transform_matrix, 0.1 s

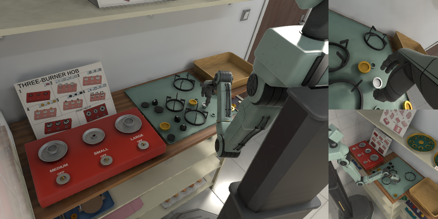R 602 -94 79, 0 1 -100, 98 -20 0, 63, tips 19 15 149, 30 97 150, 8 97 150, -13 48 80. Base. Camera -385 467 909, 72 -23 -65, -22 -97 9
matrix: 0.204 0.979 -0.002 0.602 0.979 -0.204 0.007 -0.094 0.007 -0.004 -1.000 0.079; gripper: 0.063; thumb: 0.019 0.015 0.149; index: 0.030 0.097 0.150; middle: 0.008 0.097 0.150; ring: -0.013 0.048 0.080
base: 0.000 0.000 0.000

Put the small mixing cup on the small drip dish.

matrix: 0.214 0.977 -0.004 0.603 0.977 -0.214 -0.002 -0.100 -0.003 -0.003 -1.000 0.075; gripper: 0.064; thumb: 0.019 0.014 0.149; ring: -0.014 0.049 0.079
